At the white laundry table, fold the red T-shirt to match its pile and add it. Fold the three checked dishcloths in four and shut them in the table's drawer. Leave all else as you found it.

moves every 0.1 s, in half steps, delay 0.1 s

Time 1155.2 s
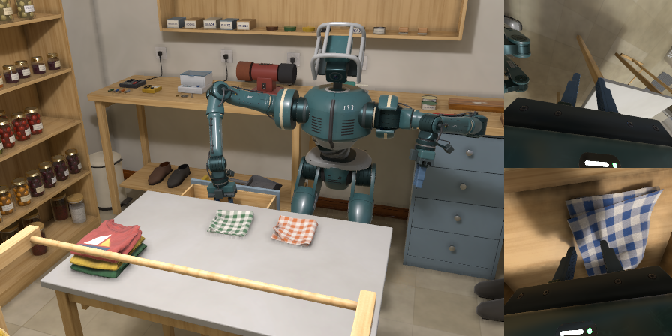C525 R466751675512599497596487476042e461637722 L636694619484596478487476404029e704659675

R500512500
hold
hold
hold
hold
R504500499500500500493
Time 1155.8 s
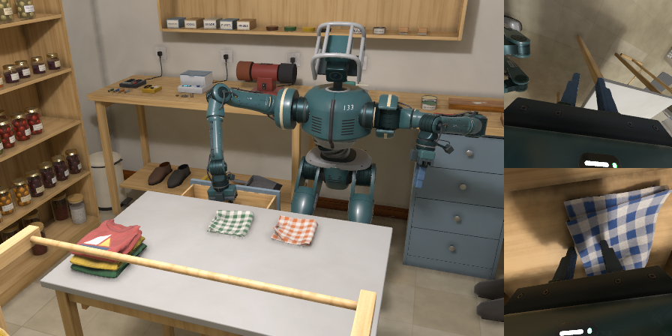C525 R466753676512599497596487476042e460638722 L636694619484596478487476404029e704659675

R506500498500500500486
R507500496
R507500496500500500479
R509500498
R509500498500500500472
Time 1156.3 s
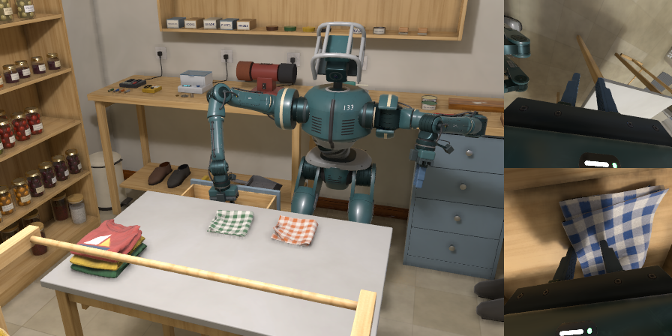C525 R468753675512599497596487476028e461637720 L636694619484596478487476404029e704659675

R509500498
R509500498500500500476
R509500498
R510500497
hold
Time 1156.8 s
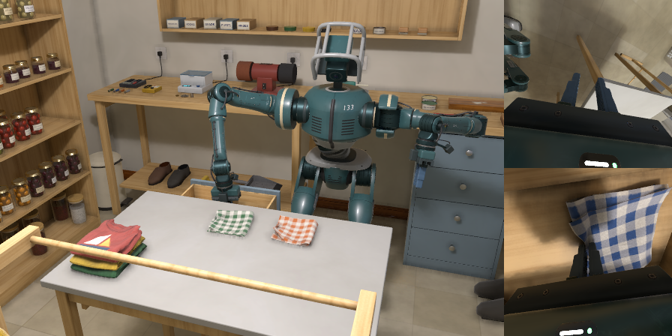C525 R471753674512599497596488476005e462636719 L636694619484596478487476404029e704659675

R503504500502500499500
hold
R500502503e495506507
R501492502501500502500e495500512
R503478500e499488511
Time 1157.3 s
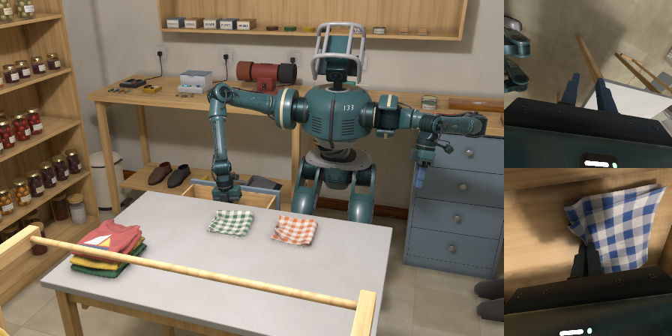C525 R471751674512599498596488476004e462637720 L636694619484596478487476404029e704659675

R506462498501502504500e503476513
R509452498502502506500e504472520
R509442498502504509500e501472528
R507438499502504509500e503470529
R506434498502504509500e502472530
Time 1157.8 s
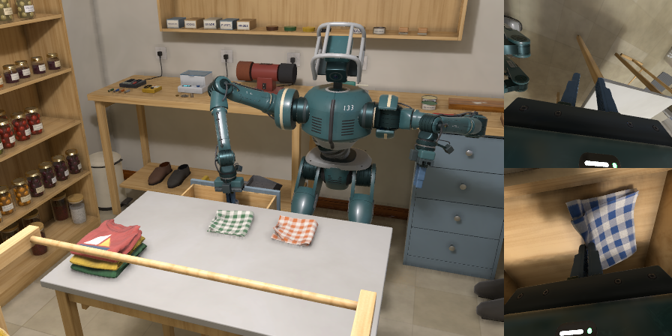C525 R473739673505600498596494474004e463629726 L636694619484596478487476404029e704659675

R506434498505504509500e505474527
R502432499502506506500
R498434501503506503500
R488432505501506502500
R480434507500504500500
